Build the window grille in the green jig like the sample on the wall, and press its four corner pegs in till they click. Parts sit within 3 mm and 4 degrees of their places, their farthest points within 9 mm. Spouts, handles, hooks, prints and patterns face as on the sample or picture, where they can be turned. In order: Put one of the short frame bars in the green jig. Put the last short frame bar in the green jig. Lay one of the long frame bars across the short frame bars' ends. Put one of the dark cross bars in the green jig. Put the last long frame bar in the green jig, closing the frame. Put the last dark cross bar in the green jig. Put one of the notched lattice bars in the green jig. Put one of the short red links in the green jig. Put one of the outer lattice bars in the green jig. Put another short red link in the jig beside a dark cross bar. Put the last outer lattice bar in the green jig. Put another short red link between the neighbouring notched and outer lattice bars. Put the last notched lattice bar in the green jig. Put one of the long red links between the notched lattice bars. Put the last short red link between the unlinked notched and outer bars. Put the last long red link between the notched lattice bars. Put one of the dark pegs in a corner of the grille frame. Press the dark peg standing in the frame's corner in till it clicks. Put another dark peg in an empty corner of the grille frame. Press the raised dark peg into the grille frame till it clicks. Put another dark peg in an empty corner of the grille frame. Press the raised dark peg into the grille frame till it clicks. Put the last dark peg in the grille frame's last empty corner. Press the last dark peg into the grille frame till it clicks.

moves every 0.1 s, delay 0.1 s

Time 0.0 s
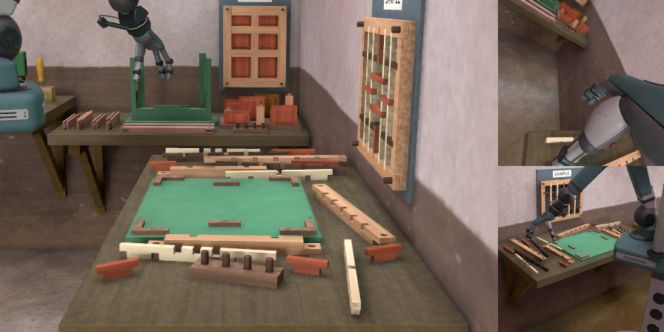C512 R431540725499600500555500584096t515488623i521606624m504606625e382430642

hold
Rm500498500
Ri498500500m500481499
Ri496500500m500456485
Ri495500500m501445462
Rm502459456
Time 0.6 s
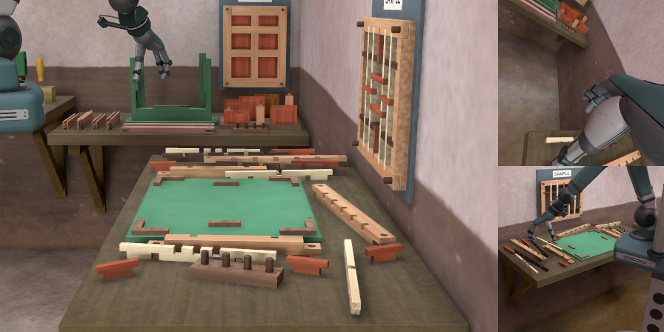C512 R431540725499600500555500584086t515488623i518605624m504573618e382430642

Ri498500500
hold
Rm501498493
Rm500500495
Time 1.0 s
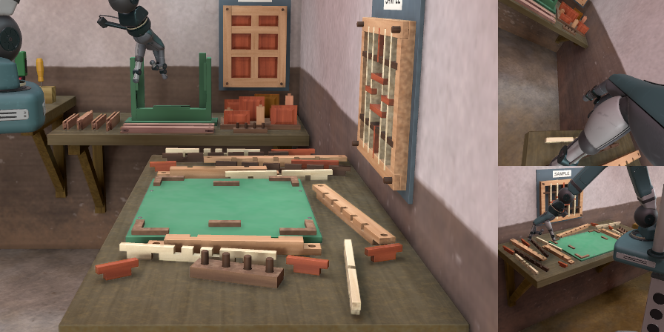C512 R431540725499600500555500584072t515488623i516605624m506543579e382430642

R500497500
R500490500e500491500
R500481500e500482500
R500476500e500477499
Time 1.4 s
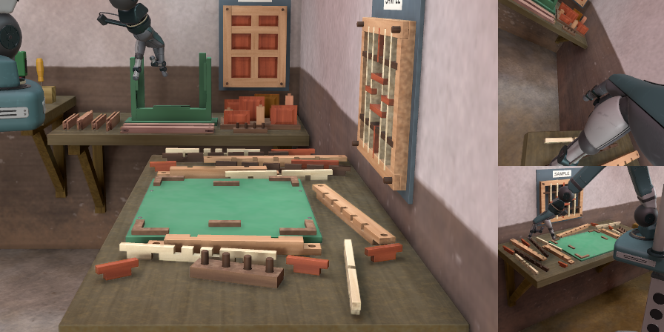C512 R431537725499600500555500584072t515488623i516605624m506544575e382429642

R500475499e499478498
R500477500e499478499
R500482500e502479502
Re503486504
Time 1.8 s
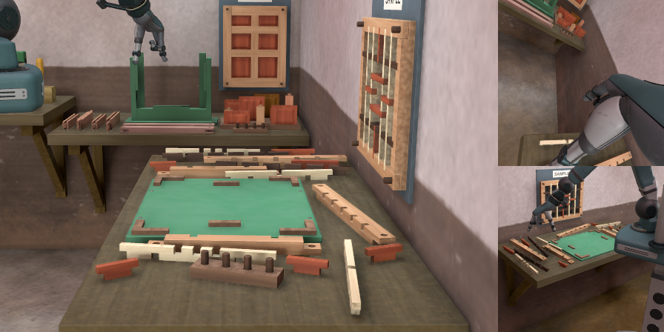C512 R431527725499600500555500584072t515488623i516605624m506544575e382419641

hold
hold
hold
hold
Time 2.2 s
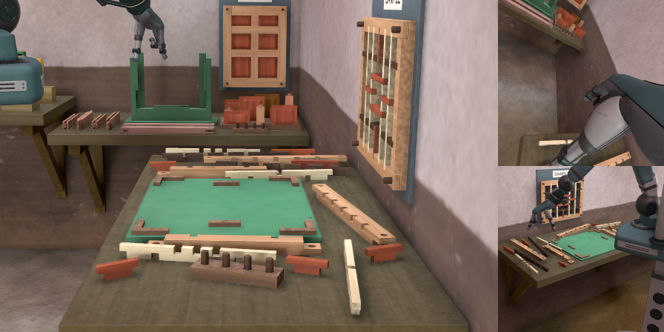C512 R431526725499600500555500584072t515488623i516605624m506544575e382416642

R500499500
B507500505
B519500514
B535501526
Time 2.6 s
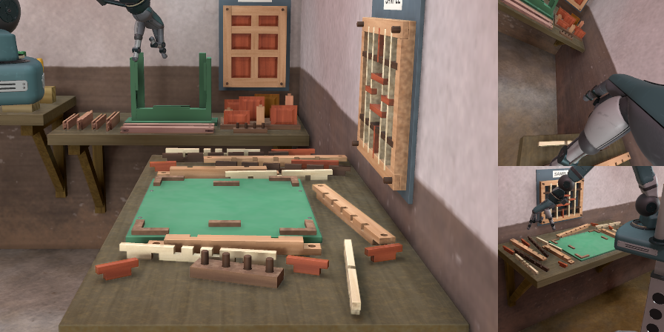C512 R431525726500600501554500584072t515488623i516605624m506544575e383416643

B547502536
B556502542
R500500501 B561502545
B563503546
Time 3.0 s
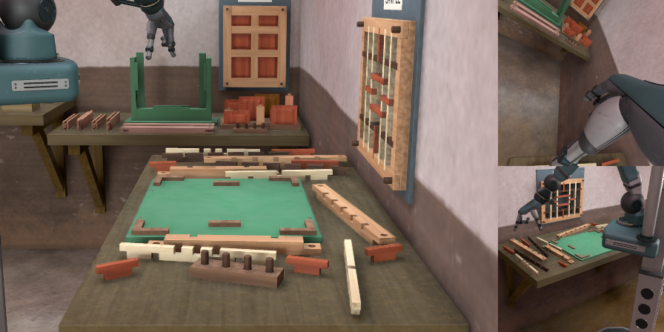C512 R437526742499600500545500589072t515488623i516605624m506544575e396416653

B559503545
R499500500 B551502537
B540501528
B526501519
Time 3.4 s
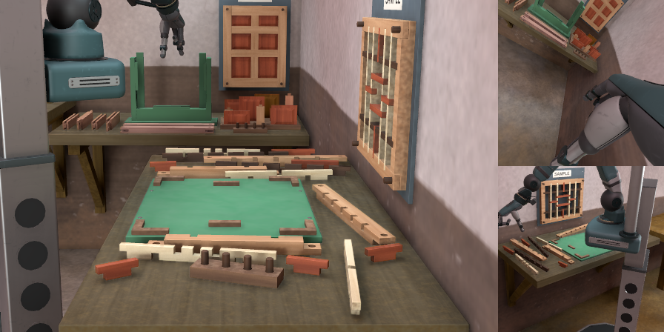C512 R441526762499600500534500594072t515488623i516605624m506544575e412416669

B511500509
R499499498
hold
hold
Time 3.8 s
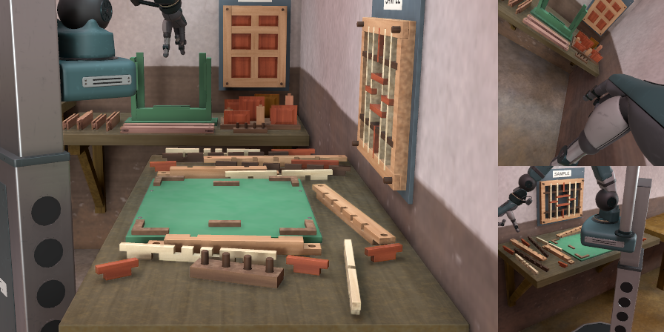C512 R442526766499600500531500595072t515488623i516605624m506544575e417416673

hold
hold
hold
R500499500
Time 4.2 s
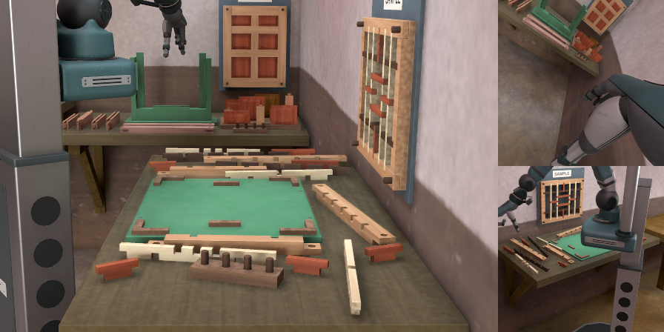C512 R442526766499600500531500595072t515488623i516605624m506544575e416416673

hold
hold
hold
R507502495500503500500t500511501i499489501
R516504490501506501500
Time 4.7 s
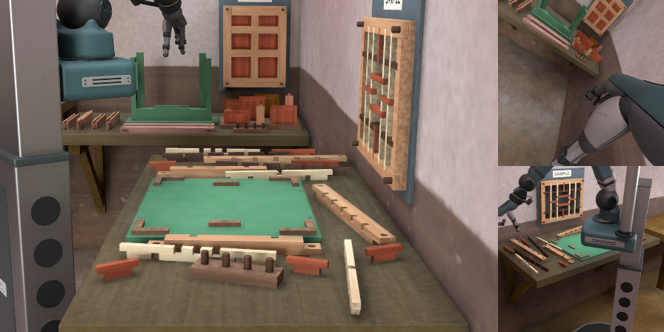C512 R442526766499600500531500595072t515488623i516605624m506544575e416416673

R529507481502511502500t500514501i500486501
R539509472502514502500t500512500i500487500
R548511464502518502500t500513500i500487500
R552512458503520502500t500513500i500488500
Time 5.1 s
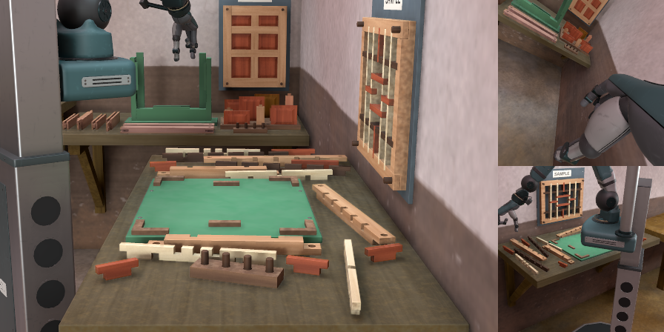C512 R452528759497600503544499590048t515503625i515589625m506544575e419415671

R553513454503521502500t500512500i500494500
R552513451503522502500t500504500i500495500
R550513448503522502500t500502500i500496500
R547514445503522502500t500502500
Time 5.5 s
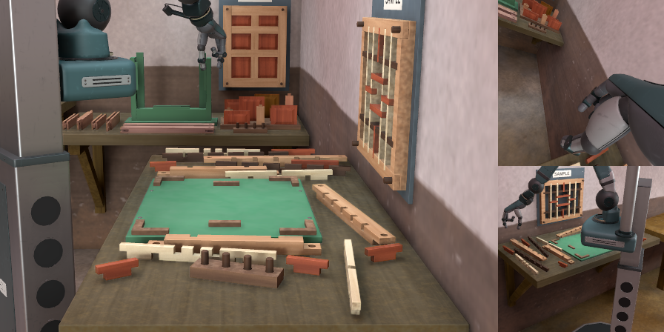C512 R473533742495599509569497573029t515517624i515578625m506544575e424415668

R545514443503522501500t500499500i500499500
R543513441503522501500t501511498i501488498m500500498
R540513439503522501500t500502500i500499500m501500500
R537513437504523500500t501512498i501489498m500500499
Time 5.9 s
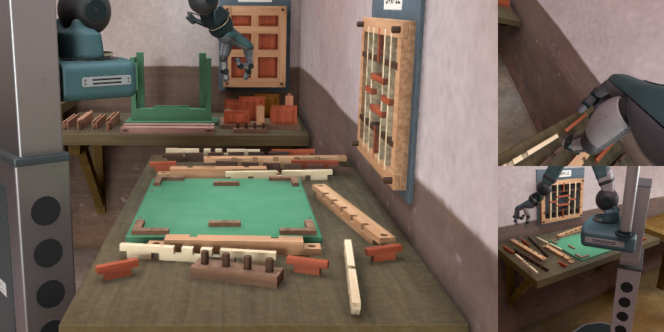C512 R491539721496599515588497547025t515518624i515573625m506544574e431416664

R534513436504523500500t499497501i499505501m500500501
R531513434503523500500
R529513433503522500500
R526513432503522500500
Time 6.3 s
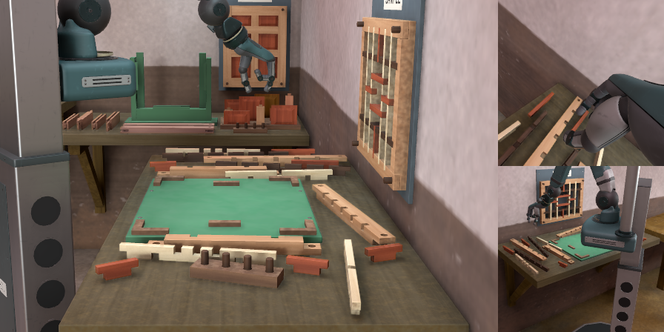C512 R505544696501598522599496517021t515522624i515572625m506543574e438417659

R522513431503523499500t500499500
R519513430504523499500
R516513429503523499500
R514514428503522499500
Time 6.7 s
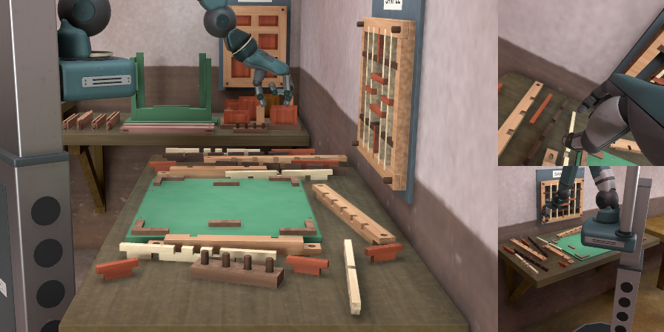C512 R514549670508596526599496484024t515520625i515574626m506543574e446420651

R510514428503522498500
R507514428503522498500
R504513428503522498500
R501513428503521498500
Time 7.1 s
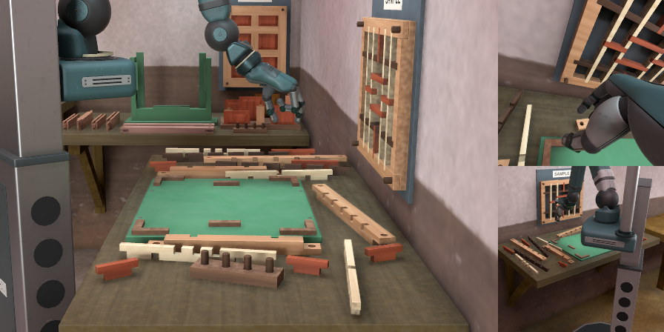C512 R520555643519594527589496454024t515520625i515574626m506543574e454424641

R497514428503521498500
R495514428502521497500
R492514428502521497500
R488514429502520497500
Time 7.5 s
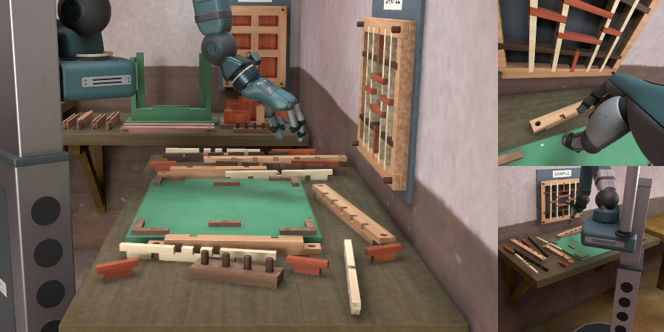C512 R520560615529592525571496430024t515520625i515574626m506543574e458429627

R485514431502520497500
R483514431502520497500
R479515432502520497500
R476515433502520496500
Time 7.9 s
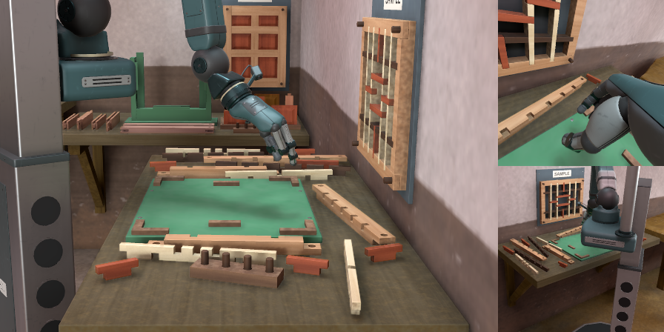C512 R516566587540590519549497413024t515520625i515574626m506543574e459436613

R473515434502519496500
R471515436502519496500
R468515438501518496500
R467515441501517496500
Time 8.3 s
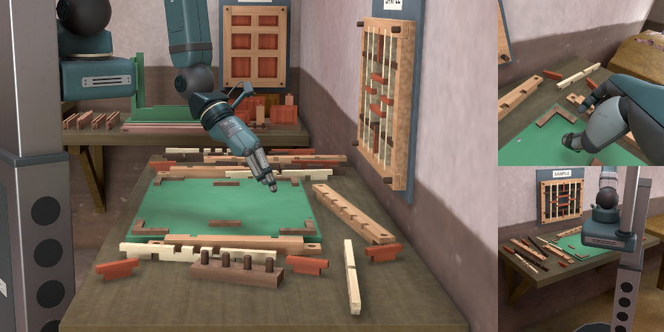C512 R507572561548587510523499403024t515520625i515574626m506543574e456443598

R469517450501515497500
R474517461501512497500
R483515476500507498500
R490511487500504499500
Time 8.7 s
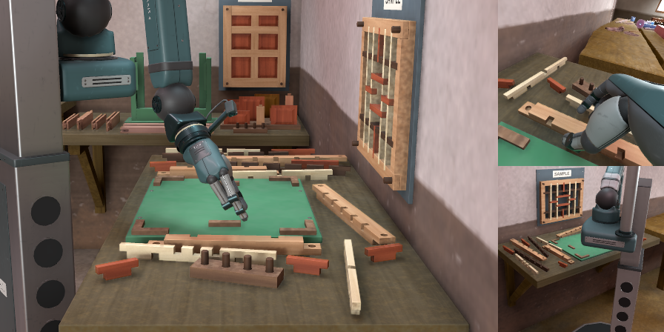C512 R496578540554584501502500400024t515520625i515574626m506543574e451451586

R495506494
hold
hold
hold
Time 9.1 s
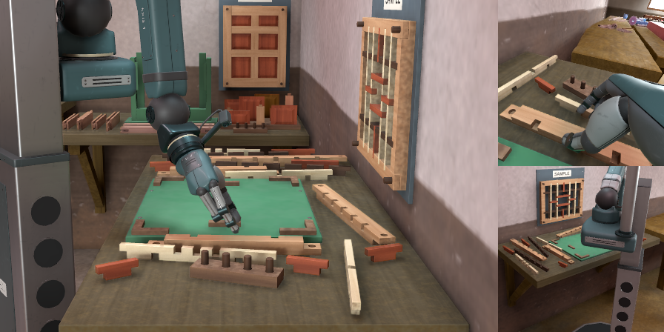C512 R494581537555584499498500400024t515520625i515574626m506543574e450454584

R498508501499499501500
R497516501
R498519501
R500515500t500507500i500493500
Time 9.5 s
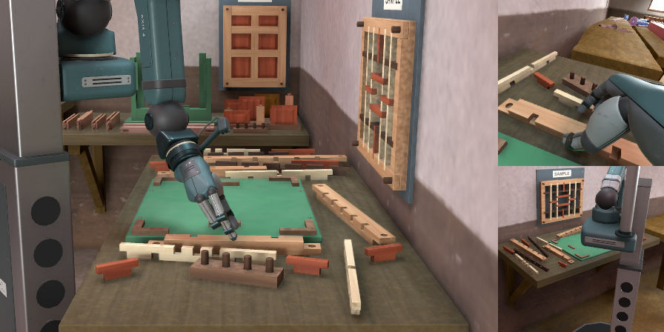C512 R493585537554584499499499400024t515520625i515574626m506543574e451456582

R500510500t500503500i500497500
R499506500t501508499i501492499m500500499
Rt500505500i500494500m500500501
R500501500t500500499m500500501
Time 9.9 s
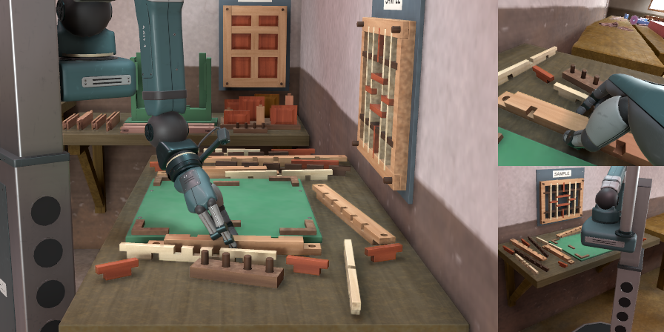C512 R493589537554584499499499400016t515525624i516568625m506543574e452461581

R500501500t500501499i500498499
Rt500508498i501493498m500500498
Rt501515497i502488496m500500497
R500499500t501516496i502487496m500500497
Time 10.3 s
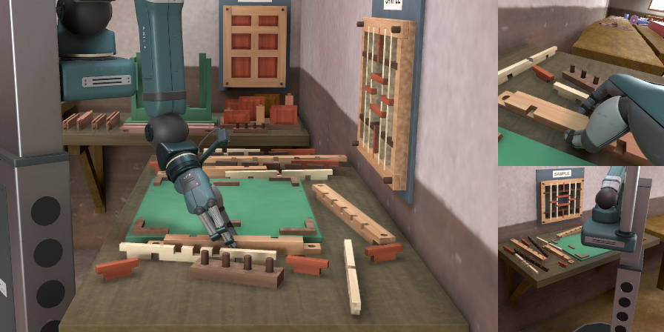C512 R493590537554584499499499400014t515526624i515566625m506543574e452461580

R500496500i502486496m500500497
R500492500m500500497
R500488500m500500497
R500486501m500500497
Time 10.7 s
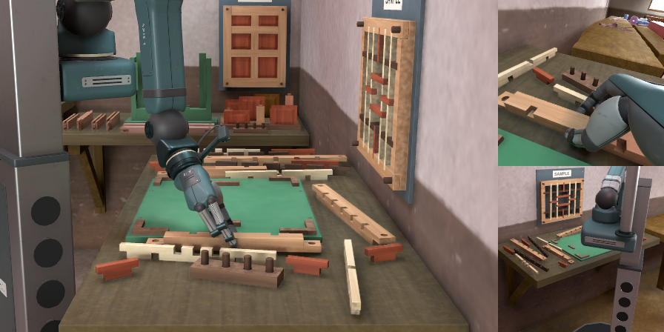C512 R493588537554584499499499400013t515527624i516566625m506543570e451460581

R499480503
R499473506m500500497
R496472517500499499500
R493476529499499498500m500500497
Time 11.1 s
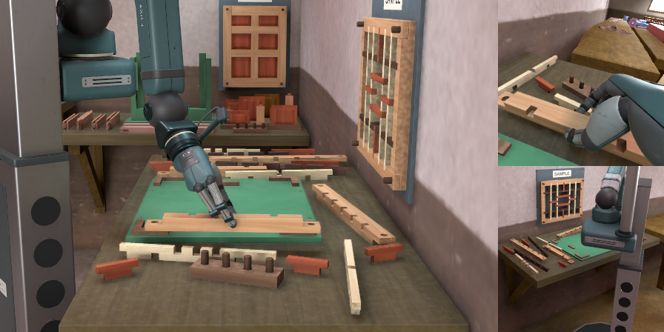C512 R492578538554584499499499400013t515527624i516566625m506544566e449452584

R491485538499498497500
R491494540499498496500
R494501532499498497500i502485496m500501498
R497503520
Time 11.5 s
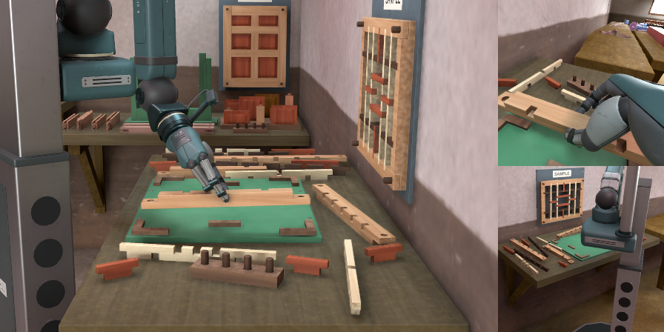C512 R488573553558582499501498400013t515527624i516566625m506544564e449445590

R499503509500499499500
hold
hold
hold
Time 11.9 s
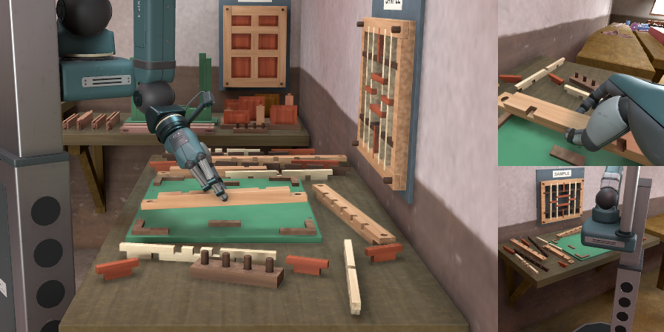C512 R488574557559581499502497400014t515527624i516566625m506545563e450446590

R501506502501500499500
R501513503502501499500
R501517502
R500516501
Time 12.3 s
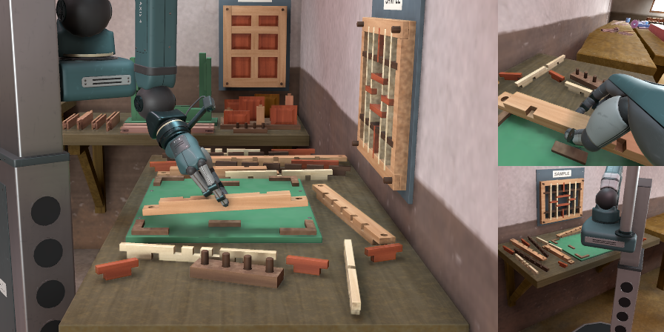C512 R488578558559580500501499400014t515527624i516566625m506545563e452449589

R500514501
R500511500
R500508498
R499506497500500501500
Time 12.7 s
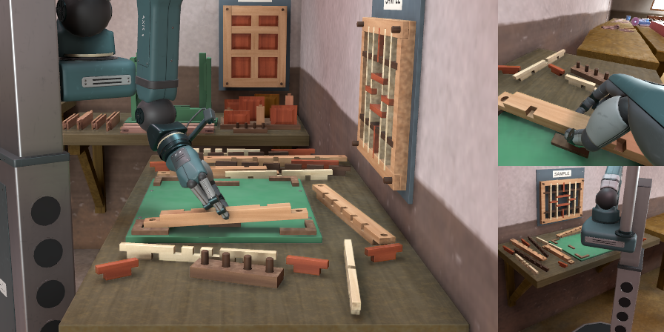C512 R488583558559580500501499400014t515527624i516566625m506545563e454455586

R498501498
R497498500500500501500
hold
hold
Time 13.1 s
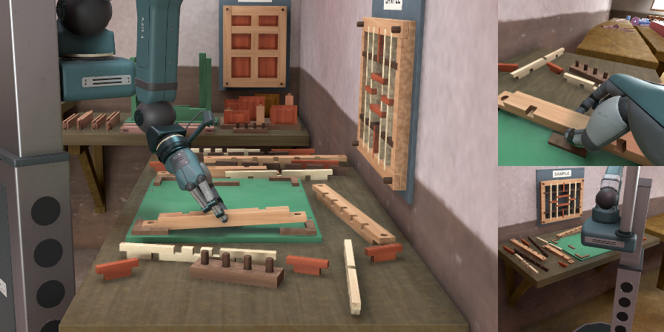C512 R487584557558581500501499400014t515527624i516566625m506545563e454455585

Rt502514497
hold
R500500500
R500502500
R500503500
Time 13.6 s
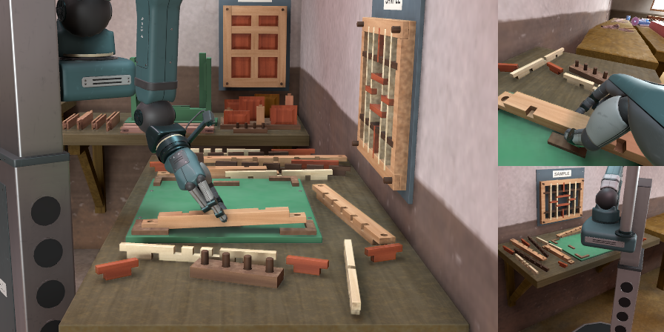C512 R487584557558581500501499400014t515527624i516566625m506545563e454455585

R500503501
R500502502
R500502503
R501502503500500499500
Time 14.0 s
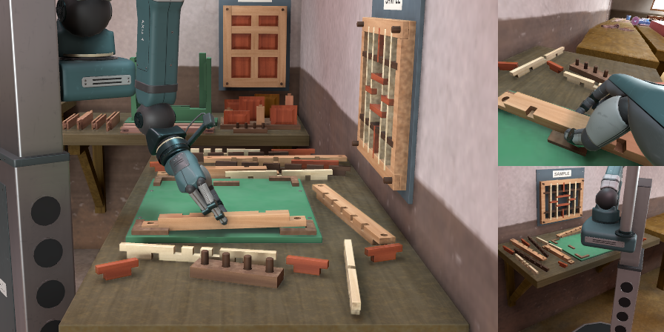C512 R487585557558581500501499400014t515527624i516566625m506545563e454457585

R501503502
R500503501
R500503500
R500503499
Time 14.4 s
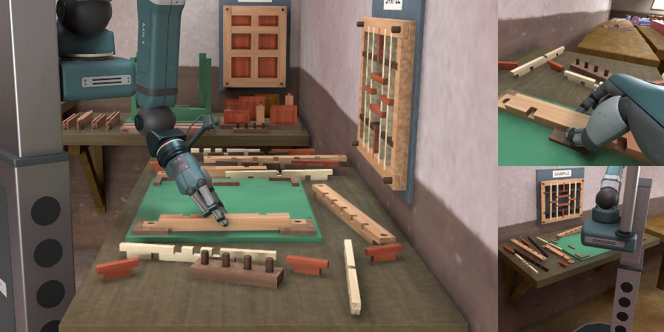C512 R488586558559581500501499400013t515527624i516567625m506545563e455458585

hold
hold
R501502499500500501500t501507498i500492498
R500501499t500499500i500499500
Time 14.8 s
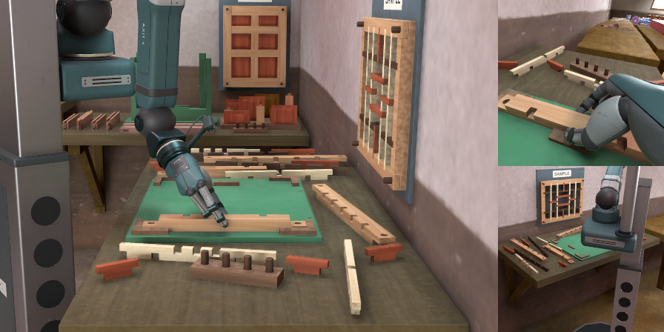C512 R488586558559581500501499400013t516527624i516567625m506545563e455458584

R500500499t500498500i500502500
R500499500t500495500i501504500
R500497500t500493500i501506499m500499503
R500494500t500493500i500506499m500499506
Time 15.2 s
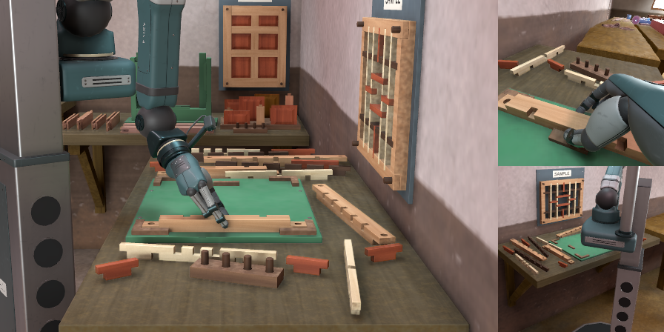C512 R488586557558581500502499400017t516525624i516570626m506545563e455458585

R500492500t499496500i499503500m500500507
R499490500m500500506
R500487500500500500500m500500506
R500484500
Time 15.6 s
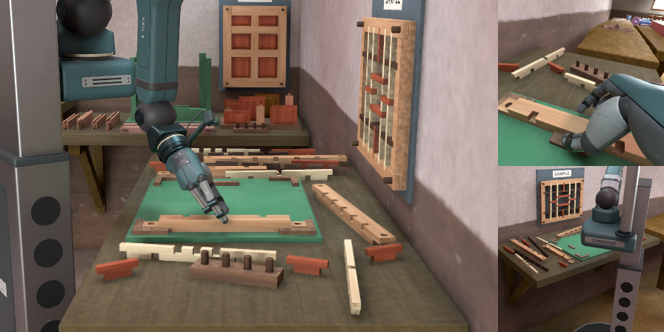C512 R488583557558581500501499400025t515519624i515575625m506544570e454455586

R500486500
R500489500
hold
hold
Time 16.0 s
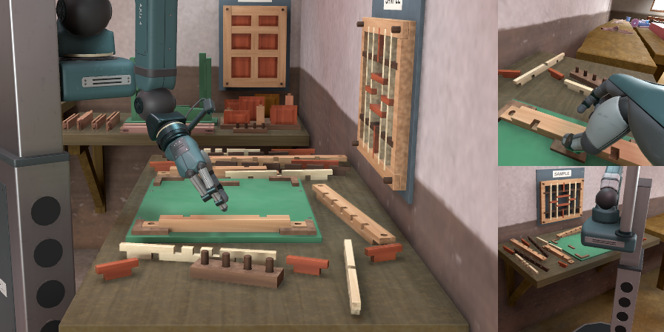C512 R488578557558581500501499400025t515519624i515575625m506543574e452449588

hold
R500499500 B500500504
B500500517
B500500535
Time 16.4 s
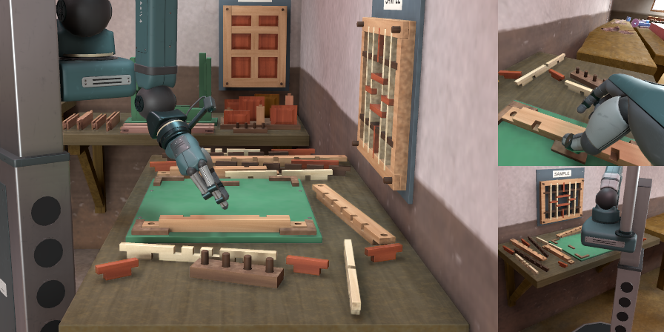C512 R488577558559581501502499400025t515519624i515575625m506543574e452449589

R501500501 B500500552
B500500563
B500500567
B500500565
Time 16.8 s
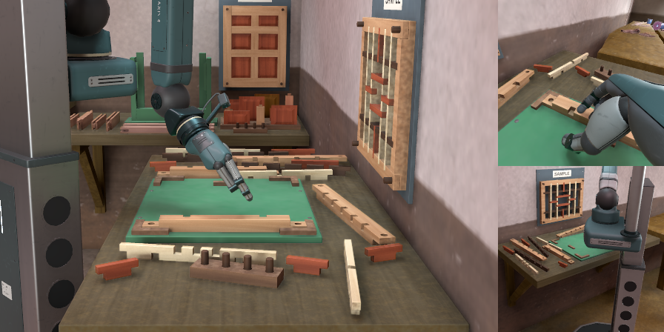C512 R499577573558581510518499402025t515519624i515575625m506543574e457449597

B500500557
B500500543
B500500525
B498500510
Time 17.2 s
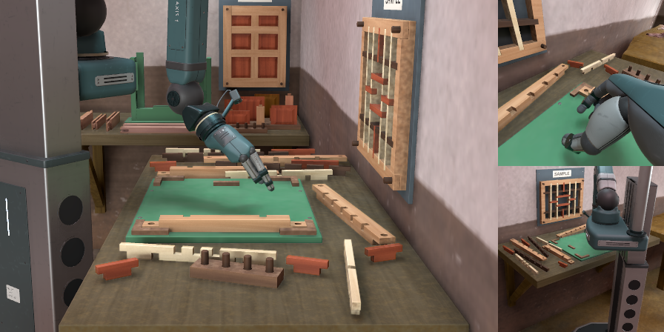C512 R507577590556581518532499405025t515519624i515575625m506543574e463449608

R500500499 B492500508
R499500499 B482500516
R499500500 B472499528
B462499537
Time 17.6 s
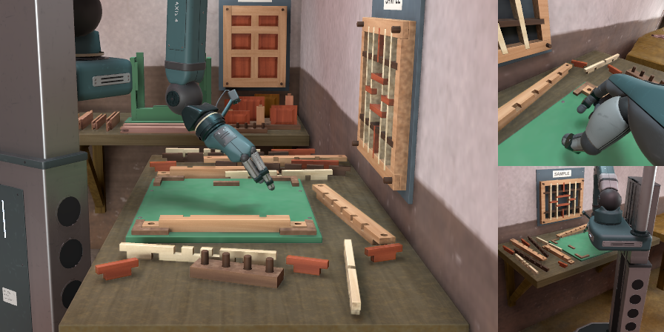C512 R506577590555581520536499407025t515519624i515575625m506543574e462449607

B453498545
B445498553
B439497560
R500500500 B435496565
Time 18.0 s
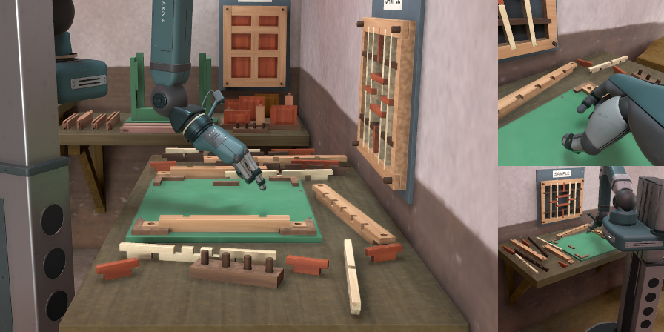C512 R501577588552581528548499412025t515519624i515575625m506543574e455449600

B431496568
B429495569
B428495570
B430495569
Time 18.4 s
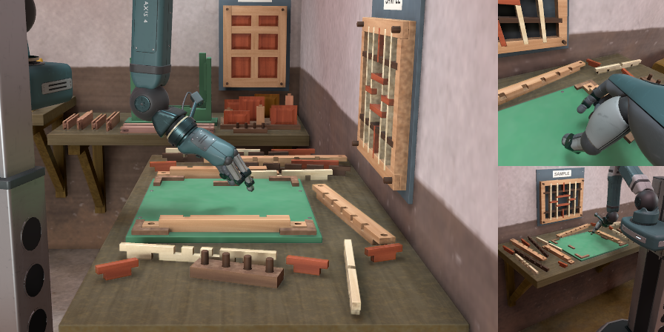C512 R494577586545581538565499424025t515519624i515575625m506543574e447449588

B433496564
B438496561
B443497555
B450497548
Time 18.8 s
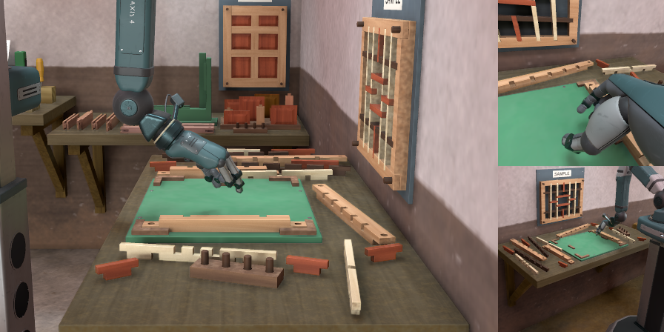C512 R488577581537581546578499438025t515519624i515575625m506543574e442449575

B458498540
B468498531
R500500501 B478499521
B488499511
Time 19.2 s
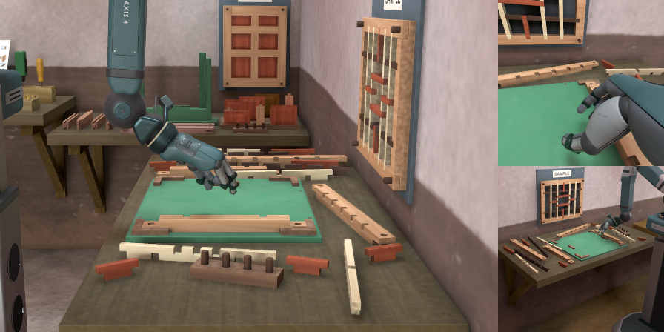C512 R485577578532581549585499447025t515519624i515575625m506543574e439449565

R501500500
hold
R500500500
hold
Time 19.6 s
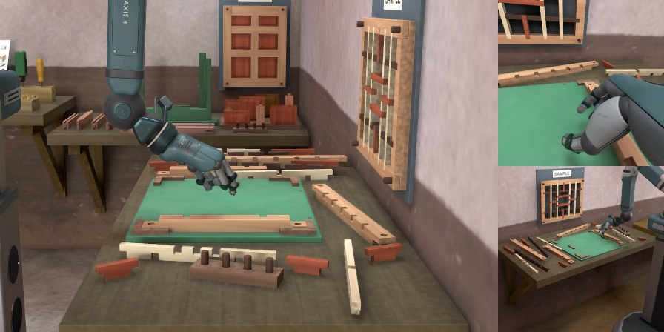C512 R485577577531581549585499447025t515519624i515575625m506543574e439449563

hold
hold
hold
hold
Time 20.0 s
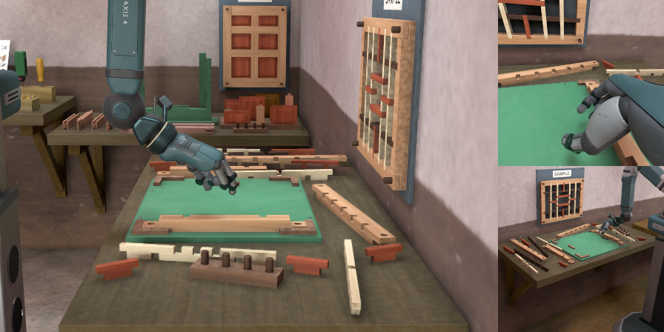C512 R485577577531581549585499448025t515519624i515575625m506543574e439449563

hold
R500498507497495500500 B500500500
R500496517493490499500
R499494531487481498500
R498492542481474497500
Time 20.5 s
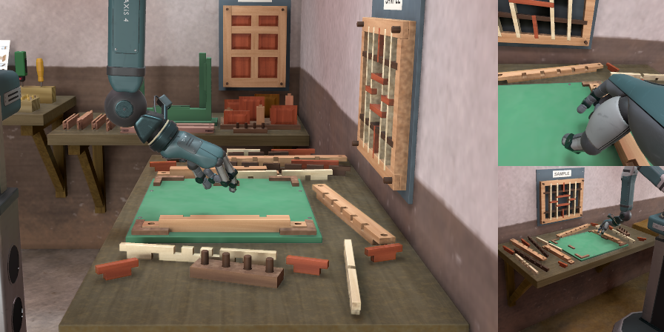C512 R485576580528583548589496454025t515519624i515575625m506543574e438448565

R498490552477468495500
R498490557476465493500
R496492560475464492500
R496494562476463491500
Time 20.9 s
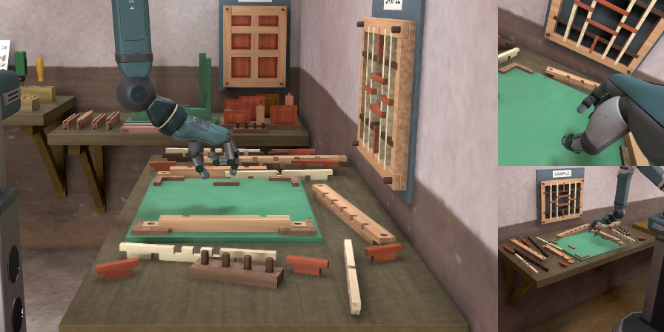C512 R484573599518594530598482498025t515519624i515575625m506543574e433443576

R495497563476463489500
R494498563476464488500
R493501562477464487500
R492503563477464486500
